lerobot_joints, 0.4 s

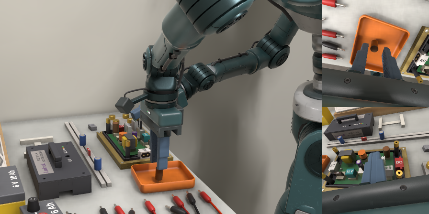R joints 23 17 -68 92 -1 -19 31, 433 117 76, 55 75 -36, 81 -59 1, 0. L joints 57 74 -98 123 -122 63 -78, 293 307 53, 1 -1 -100, 70 -72 1, 27. Torso joints 509. Base. Camera -40 1138 451, 35 -89 -30, -93 -38 3
{"right_j1.pos": 23.4, "right_j2.pos": 17.1, "right_j3.pos": -67.9, "right_j4.pos": 91.8, "right_j5.pos": -1.2, "right_j6.pos": -19.4, "right_j7.pos": 31.1, "right_grip.pos": 0, "left_j1.pos": 57.1, "left_j2.pos": 74.1, "left_j3.pos": -98.0, "left_j4.pos": 123.3, "left_j5.pos": -122.0, "left_j6.pos": 62.8, "left_j7.pos": -78.2, "left_grip.pos": 25, "t1.pos": 508.7, "forward.pos": 0.0, "left.pos": 0.0, "turn_left.pos": 0.0}

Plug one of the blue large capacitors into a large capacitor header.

{"right_j1.pos": 23.4, "right_j2.pos": 17.1, "right_j3.pos": -67.9, "right_j4.pos": 91.6, "right_j5.pos": -1.3, "right_j6.pos": -19.3, "right_j7.pos": 31.1, "right_grip.pos": 0, "left_j1.pos": 62.6, "left_j2.pos": 70.7, "left_j3.pos": -97.1, "left_j4.pos": 116.8, "left_j5.pos": -114.6, "left_j6.pos": 64.9, "left_j7.pos": -83.8, "left_grip.pos": 25, "t1.pos": 509.2, "forward.pos": 0.0, "left.pos": 0.0, "turn_left.pos": 0.0}
